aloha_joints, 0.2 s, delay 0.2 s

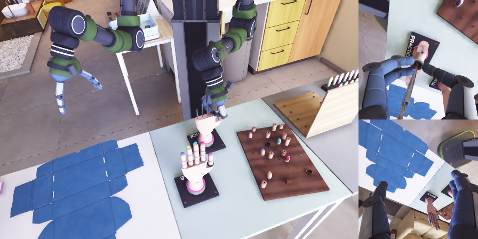R joints 3 14 115 -11 -91 -167, 565 -269 353, 0 0 -100, -94 35 0, 126, tips 0 -75 146, 12 74 147, -12 74 147. L joints -18 -12 114 -29 -87 -118, 395 157 170, -9 -10 -99, 69 71 -13, 14, tips 0 16 129, 12 -15 131, -12 -16 130. Torso joints 800. Base. Camera 1031 237 792, -67 -24 -71, -24 97 -10
[-0.315, -0.215, 1.994, -0.504, -1.515, -2.061, 0.11, 0.000, 0.016, 0.129, 0.012, -0.015, 0.131, -0.012, -0.016, 0.130, 0.055, 0.250, 2.011, -0.194, -1.587, -2.914, 1.00, 0.000, -0.075, 0.146, 0.012, 0.074, 0.147, -0.012, 0.074, 0.147, 0.800, 0.000, 0.000, 0.000]

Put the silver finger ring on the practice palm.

[-0.315, -0.215, 1.994, -0.504, -1.515, -2.061, 0.18, 0.000, 0.020, 0.129, 0.012, -0.019, 0.131, -0.012, -0.019, 0.131, 0.055, 0.250, 2.011, -0.194, -1.587, -2.914, 1.00, 0.000, -0.075, 0.146, 0.012, 0.074, 0.147, -0.012, 0.074, 0.147, 0.800, 0.000, 0.000, 0.000]
